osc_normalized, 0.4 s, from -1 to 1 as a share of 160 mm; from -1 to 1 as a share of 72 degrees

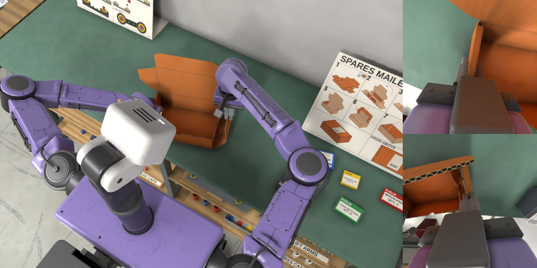R 522 33 131, 0 -1 -100, 30 -95 1, 4. L 448 300 23, 43 16 -89, 30 -95 -2, 13. Base. Camera -56 -247 1131, 41 28 -87, 52 -85 -3

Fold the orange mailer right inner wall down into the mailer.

[-0.018, 0.049, 0.019, 0.000, 0.000, 0.000, 0.88, 0.000, 0.000, 0.000, 0.000, 0.000, 0.000, 0.87, 0.000, 0.000, 0.000]
